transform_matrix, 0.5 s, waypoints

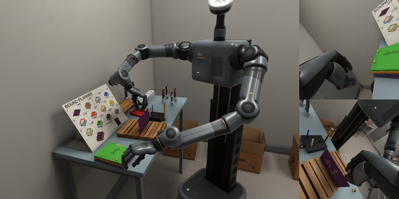R 477 -226 181, 12 5 -99, -80 59 -7, 7, tips 17 35 124, 25 59 125, 6 58 125, -13 40 67. L 734 39 78, 42 -28 -86, -81 32 -50, 26, tips 17 -26 124, 25 -68 125, 6 -68 125, -14 -68 121. Base. Camera 1095 661 639, -58 -74 -35, -77 63 -5
right matrix: -0.586 -0.802 0.116 0.477 -0.804 0.593 0.046 -0.226 -0.106 -0.066 -0.992 0.181; gripper: 0.007; thumb: 0.017 0.035 0.124; index: 0.025 0.059 0.125; middle: 0.006 0.058 0.125; ring: -0.013 0.040 0.067
left matrix: -0.413 -0.809 0.418 0.734 -0.905 0.316 -0.283 0.039 0.097 -0.496 -0.863 0.078; gripper: 0.026; thumb: 0.017 -0.026 0.124; index: 0.025 -0.068 0.125; middle: 0.006 -0.068 0.125; ring: -0.014 -0.068 0.121
base: 0.000 0.000 0.000

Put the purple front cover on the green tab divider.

right matrix: -0.812 -0.583 -0.033 0.445 -0.584 0.807 0.086 -0.236 -0.023 0.089 -0.996 0.174; index: 0.024 0.059 0.125; middle: 0.006 0.059 0.125
left matrix: -0.413 -0.809 0.418 0.734 -0.906 0.316 -0.283 0.039 0.097 -0.496 -0.863 0.078; gripper: 0.025; ring: -0.015 -0.068 0.121
